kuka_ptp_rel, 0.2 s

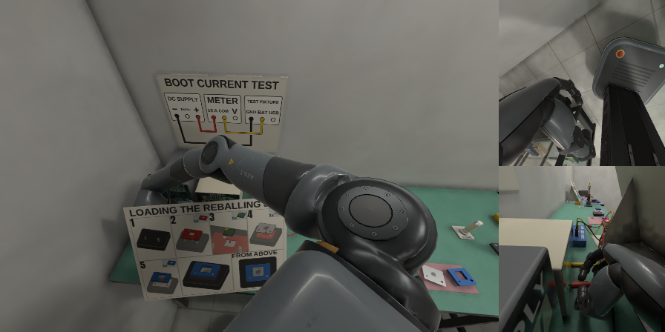R joints 77 19 -113 44 -86 102 26, 518 -204 812, 19 -54 -82, -91 -42 7, 1, tips 16 32 107, 25 55 109, 6 44 68, -13 41 61. L joints -40 36 -20 125 40 -99 81, 102 225 724, -66 -65 -39, 0 -52 85, 29, tips 17 -15 108, 27 -77 109, 6 -44 75, -13 -40 67. Torso joints 689. Base. Head -43 45. Camera 110 -55 1447, 52 -49 -70, -68 -73 0

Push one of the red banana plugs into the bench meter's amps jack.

R: PTP_REL {A1 -0.30, A2 -0.56, A3 0.12, A4 0.66, A5 0.15, A6 -0.03, A7 1.33}
R: GRIP(9.5)
R: SET_thumb({thumb_x 0.3, thumb_y -2.8, thumb_z 1.4})
R: SET_index({index_x 0.3, index_y 3.9, index_z -0.4})
R: SET_middle({middle_x 0.0, middle_y 0.6, middle_z 2.8})
R: SET_ring({ring_x 0.3, ring_y 0.8, ring_z 2.9})
L: GRIP(29.0)
